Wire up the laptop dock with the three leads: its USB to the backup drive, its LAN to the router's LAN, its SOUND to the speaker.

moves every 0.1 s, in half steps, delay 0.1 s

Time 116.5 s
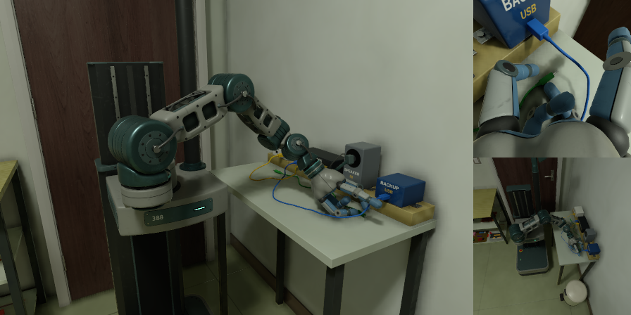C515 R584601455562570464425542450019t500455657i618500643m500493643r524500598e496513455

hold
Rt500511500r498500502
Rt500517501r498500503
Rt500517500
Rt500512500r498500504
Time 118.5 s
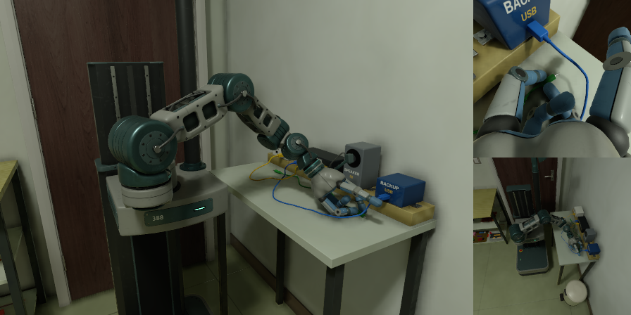C515 R584600455563569464425542449000t500472659i618500643m500492641r524500598e495513455

R496496505t500505498m500502503
R496498507t500507495m500503504
R495498509t500509493m500502504
R494490506t500511493m500499502
R491482508t500510495m500494497
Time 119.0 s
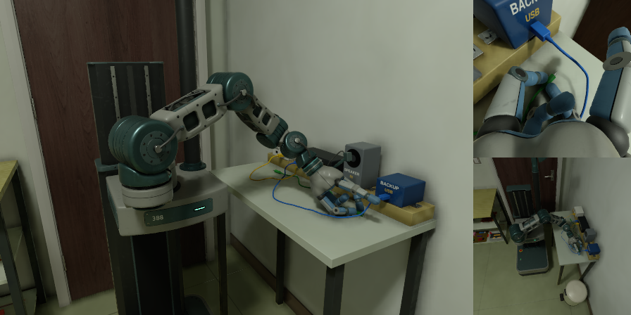C515 R583599456563569464425542449001t500478654i618500643m500498648r524500598e495512455

R489472503t500506499m500489492
R489466501
R492468499t500494504m500497496
R492476499
hold
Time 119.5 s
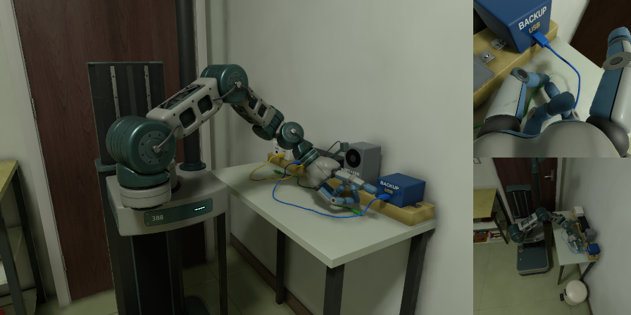C515 R580592457563569464425542449000t500479656i618500643m500493644r524500598e492507454

hold
R500500500
hold
Rt500486500m500498498
Rt500483500
Rt500482500
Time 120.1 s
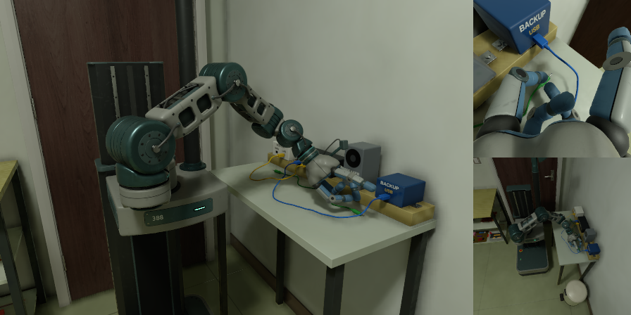C515 R580591457563569464425542449001t500473657i618500643m500493643r524500598e491506454

hold
hold
hold
hold
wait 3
R503504499504494501500
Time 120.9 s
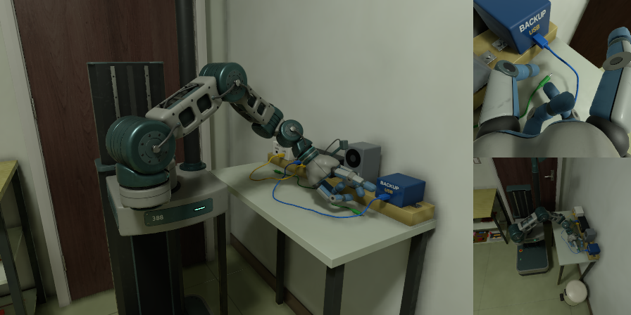C515 R580591457563569464425542449017t500455657i618500643m500491642r524500598e491506454

R505510497508488503500
R505516491511482504500
R507520492513478504500
R505518491513480504500
R504512495511484504500
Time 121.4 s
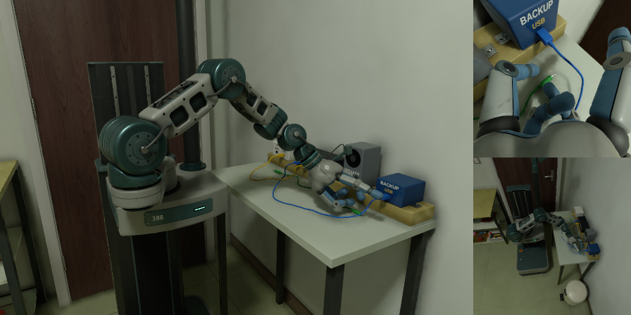C515 R581595456565573478431544443017t500455657i618500643m500491642r524500598e490504448

hold
R501502498
hold
hold
R504504501
R506510502
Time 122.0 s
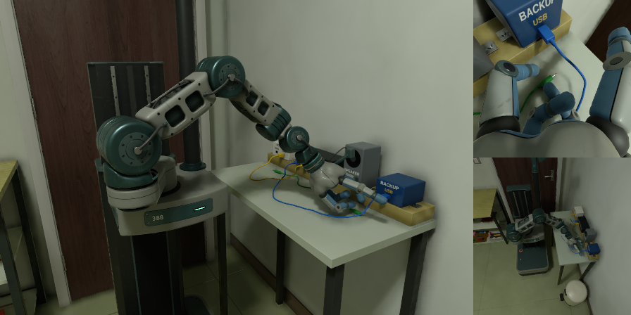C515 R582596456565575484433545441017t500455657i618500643m500491642r524500598e490503444

R506516502500498500500
R504518501
R500516500
R494516498
R492512497
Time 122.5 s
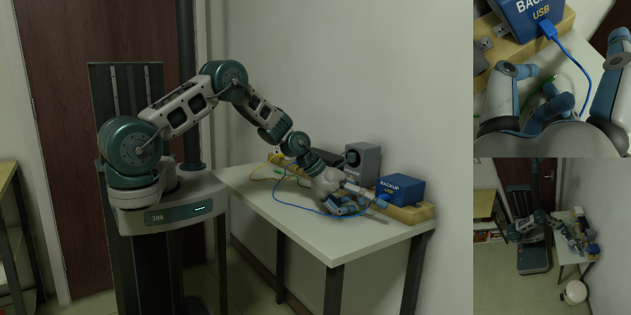C515 R583600456565575485434545440017t500455657i618500643m500491642r524500598e491505445

R496508499
R500504500
hold
hold
Rt500511500m500501499
Rt500518500
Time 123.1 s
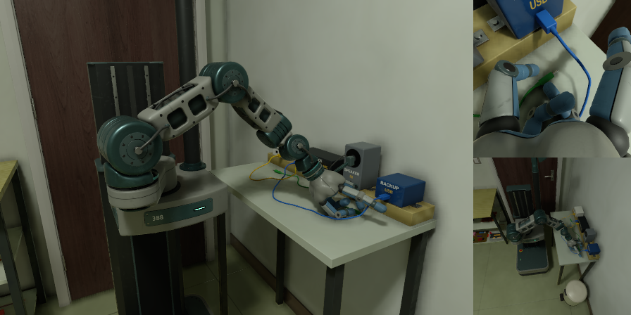C515 R582602456565575485434545440017t500455657i618500643m500491642r524500598e492506445

Rt500516500
hold
Rt500509499m500500501
Rt500513497
Rt500515496m500498501
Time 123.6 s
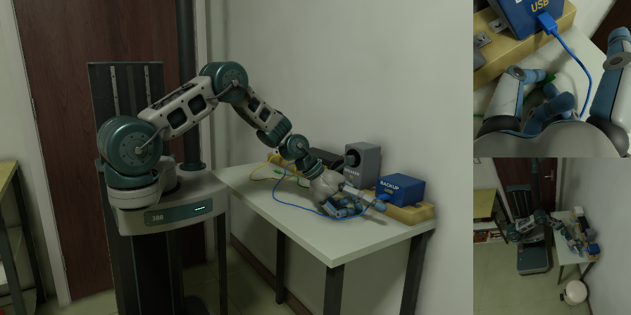C515 R582601456565574485434546440003t500471659i618500643m500493641r524500598e491506445

Rt500517494m500497500
Rt500517492m500495498
Rt500517491m500492496
Rt500517489m500490493
Rt500516490m500488490
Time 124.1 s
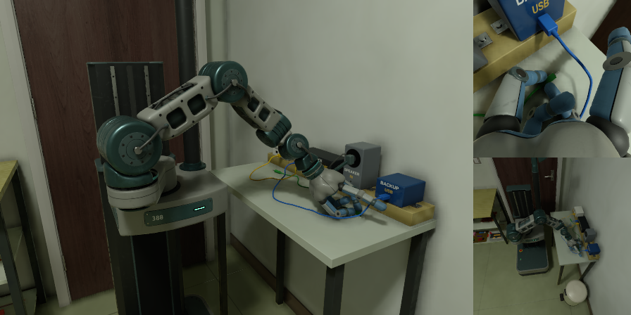C515 R582601456565574485434546440002t500473658i618500643m500494644r524500598e491506445

Rt500516490m500486487
Rt500517491
R499504497
R499500497
R499496497
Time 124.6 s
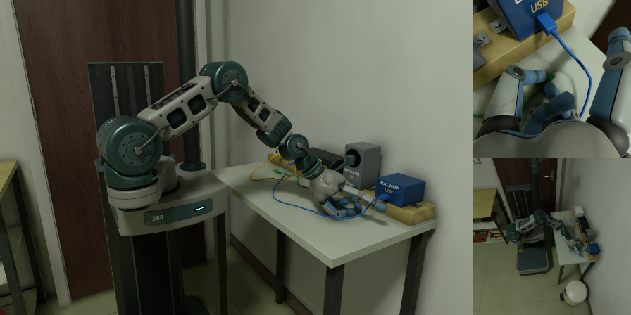C515 R582601456565574485434546440002t500472656i618500643m500493643r524500598e491506445

R498492499
R496484501
R493478502
R489470501
R489466501
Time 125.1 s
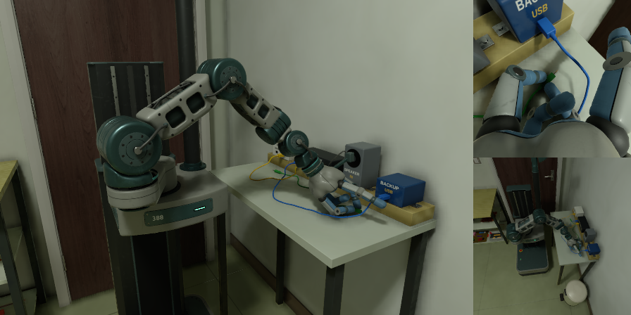C515 R581597456565575485434545440002t500473656i618500643m500494644r524500598e489502444

R489468501
R491476501
hold
R498496499
R500500500
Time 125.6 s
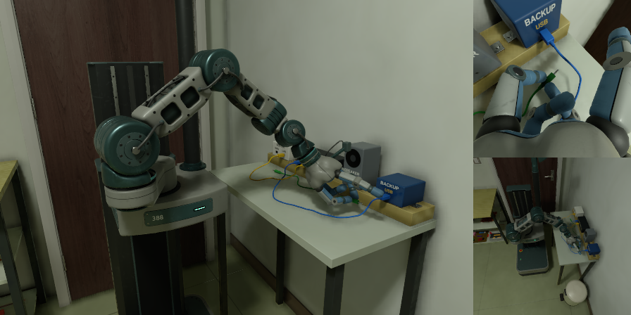C515 R579592456565575485434545440002t500473656i618500643m500494644r524500598e486499443

hold
R500498500
R497492497
R491482495500498500500
R485470489500494500500
R482460479500490500500
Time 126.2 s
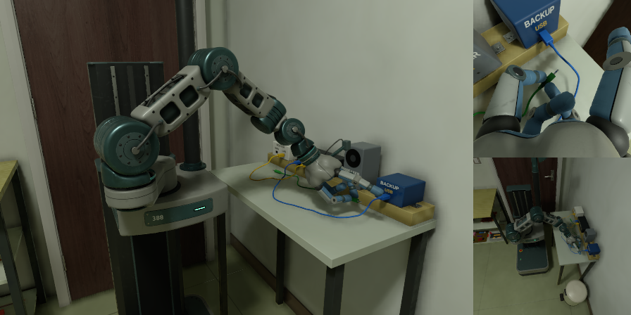C515 R578589455565575486434545440002t500473656i618500643m500494644r524500598e484496442

R480452466500488500500
R481448456500486500500
R485452444500486500500
R492460436502486501500
R500470430501486503500e470484450
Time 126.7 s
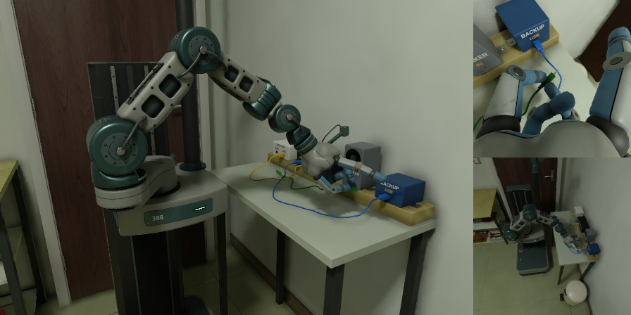C515 R573577445567574493442545432002t500473656i618500643m500494644r524500598e474486430

R506476426500488500500
R510482425500490500500
R514488425500490500500
R519492424500490500500
R521494423500492500500
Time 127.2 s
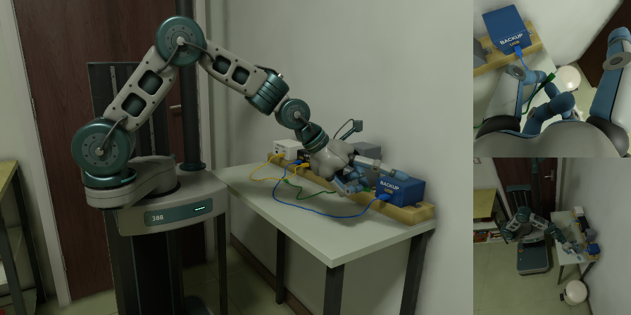C515 R576572426567575500449545426002t500473656i618500643m500494644r524500598e471485419

R525496424502492501500
R526500428502492501500
R523500436500494500500
R520500446500496500500
R515502461501496498500
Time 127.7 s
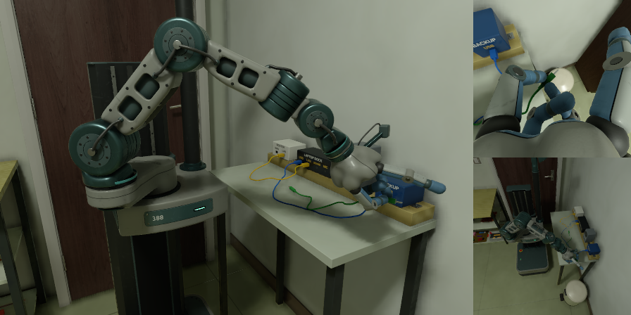C515 R582571407566575504454545423002t500473656i618500643m500494644r524500598e476488408

R511502472
hold
R501498496
hold
hold
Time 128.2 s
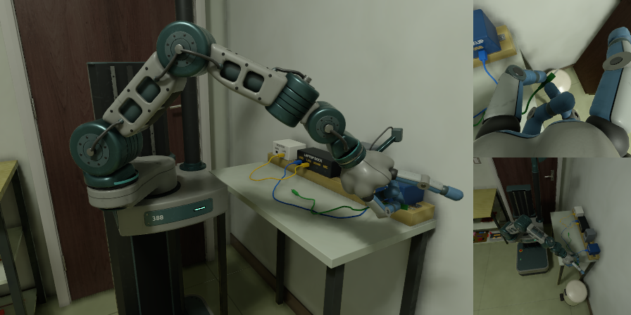C515 R584571402567574506455546423002t500473656i618500643m500494644r524500598e477489406

R501500504497496503500
R503500509496492505500
R505500516493486508500
R505502523490480511500
R508502528487474515500
